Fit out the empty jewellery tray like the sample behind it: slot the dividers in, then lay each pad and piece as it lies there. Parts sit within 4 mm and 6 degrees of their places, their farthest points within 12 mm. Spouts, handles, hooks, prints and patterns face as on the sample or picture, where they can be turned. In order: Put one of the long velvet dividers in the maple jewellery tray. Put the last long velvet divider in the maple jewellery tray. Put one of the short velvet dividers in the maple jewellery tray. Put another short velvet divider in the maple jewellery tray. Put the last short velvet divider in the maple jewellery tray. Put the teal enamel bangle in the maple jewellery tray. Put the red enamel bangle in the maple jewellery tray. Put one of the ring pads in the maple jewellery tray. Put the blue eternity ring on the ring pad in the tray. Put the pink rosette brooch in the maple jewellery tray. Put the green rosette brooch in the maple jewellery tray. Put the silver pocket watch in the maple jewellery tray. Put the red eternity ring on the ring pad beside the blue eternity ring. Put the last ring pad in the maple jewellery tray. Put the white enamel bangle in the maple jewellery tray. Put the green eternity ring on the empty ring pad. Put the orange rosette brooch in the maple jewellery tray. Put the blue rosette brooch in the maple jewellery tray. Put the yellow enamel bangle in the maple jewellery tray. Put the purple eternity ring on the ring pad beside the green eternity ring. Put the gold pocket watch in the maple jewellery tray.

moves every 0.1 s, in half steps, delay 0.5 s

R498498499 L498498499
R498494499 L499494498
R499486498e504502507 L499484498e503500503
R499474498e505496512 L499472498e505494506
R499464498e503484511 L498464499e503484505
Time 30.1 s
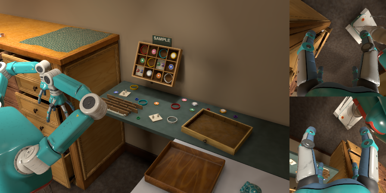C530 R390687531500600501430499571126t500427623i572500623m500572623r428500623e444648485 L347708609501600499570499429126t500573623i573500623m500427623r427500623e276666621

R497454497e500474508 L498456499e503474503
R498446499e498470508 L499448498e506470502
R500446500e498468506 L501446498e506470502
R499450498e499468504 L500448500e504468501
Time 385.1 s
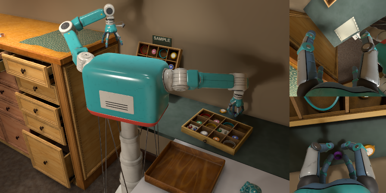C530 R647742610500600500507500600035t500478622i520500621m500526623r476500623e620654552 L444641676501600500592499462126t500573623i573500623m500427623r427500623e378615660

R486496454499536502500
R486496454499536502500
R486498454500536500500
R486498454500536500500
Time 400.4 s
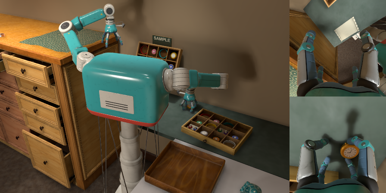C530 R577753643500600499597500526064t500461623i539500623m500539623r461500623e605670584 L444641676501600500592499462126t500573623i573500623m500427623r427500623e378615659

Ri503500501m500504501
Rm500503500
hold
Ri501500500
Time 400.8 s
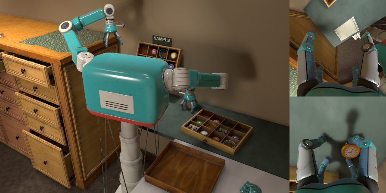C530 R577753643500600500597500526074t500455623i543500623m500542623r455500623e605670584 L444641676501600500592499462126t500573623i573500623m500427623r427500623e378615659

hold
hold
R501476498
R501460498
R498468499
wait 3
R522466490500492500500t500505500i495500500m500495500r505500500
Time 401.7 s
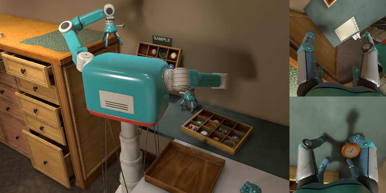C530 R577750643500600500597500526077t500455623i545500623m500545623r455500623e606668583 L444641676501600500592499462126t500573623i573500623m500427623r427500623e378615659

R542440485500484500500
R542444491502474501500t500505500i495500500m500495500r505500500
R531466501500466500500t500505500i495500500m500495500r505500500
R506484516500462500500t500505500i495500500m500495500r505500500
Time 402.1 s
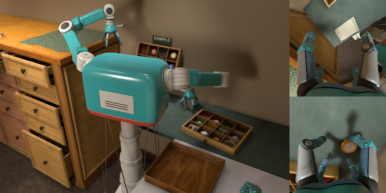C530 R577748643500600500597500526077t500455623i545500623m500545623r455500623e606667583 L444641676501600500592499462126t500573623i573500623m500427623r427500623e378615659

R483498530500462500500t500501500i498500500m500499500r501500500
R475508535500464500500t500508498i489500497m500489498r511500497
R479516529500468500500t500502500i498500500m500498500r502500500e475510536
R489528518501476498500t500508499i489500498m500490498r511500498e481512524
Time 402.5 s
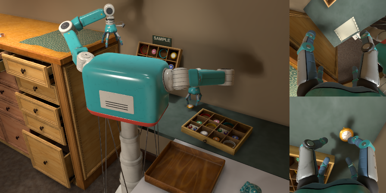C530 R585738642500600500590500543066t500460623i540500623m500540623r460500623e611661579 L444641676501600500592499462126t500573623i573500623m500427623r427500623e378615659

R495532509502486499500t500498501i503500501m500502501r497500501
R499522502m500503501
R498506499
hold
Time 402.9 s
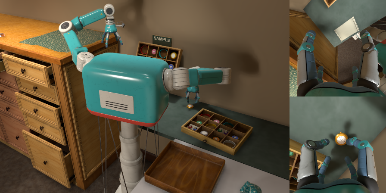C530 R581739648500600499575501566053t500467622i533500622m500533622r467500622e606662586 L444641676501600500592499462126t500573623i573500623m500427623r427500623e378615659

Rm500501500
R501498498
hold
hold
